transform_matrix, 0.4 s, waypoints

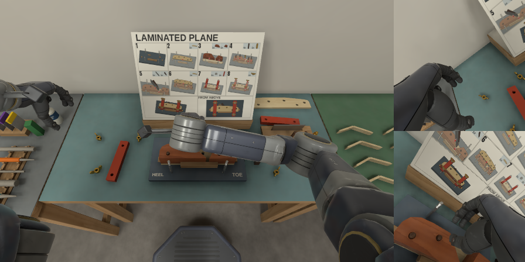R 428 37 122, 0 0 -100, 100 0 0, 20, tips 15 29 125, 24 64 125, 6 64 125, -10 40 66, -22 39 60. L 431 378 241, 0 0 -100, -100 0 0, 67, tips 15 -6 125, 24 -88 125, 7 -88 126, -10 -41 66, -22 -39 60. Base. Head 0 57. Camera 103 3 666, 54 0 -84, 0 -100 0
right matrix: 0.001 1.000 0.001 0.428 1.000 -0.001 -0.001 0.037 -0.001 0.001 -1.000 0.122; gripper: 0.020; thumb: 0.015 0.029 0.125; index: 0.024 0.064 0.125; middle: 0.006 0.064 0.125; ring: -0.010 0.040 0.066; little: -0.022 0.039 0.060
left matrix: 0.002 -1.000 0.001 0.431 -1.000 -0.002 0.000 0.378 0.000 -0.001 -1.000 0.241; gripper: 0.067; thumb: 0.015 -0.006 0.125; index: 0.024 -0.088 0.125; middle: 0.007 -0.088 0.126; ring: -0.010 -0.041 0.066; little: -0.022 -0.039 0.060
base: 0.000 0.000 0.000
head: 0.002 0.999

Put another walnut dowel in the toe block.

right matrix: 0.001 1.000 0.009 0.447 1.000 -0.001 -0.001 -0.117 -0.001 0.009 -1.000 0.145; thumb: 0.015 0.030 0.125; ring: -0.010 0.041 0.065; little: -0.021 0.039 0.060
left matrix: 0.002 -1.000 0.001 0.431 -1.000 -0.002 0.001 0.378 -0.001 -0.001 -1.000 0.242; thumb: 0.015 -0.005 0.125; middle: 0.006 -0.088 0.126; little: -0.021 -0.039 0.059
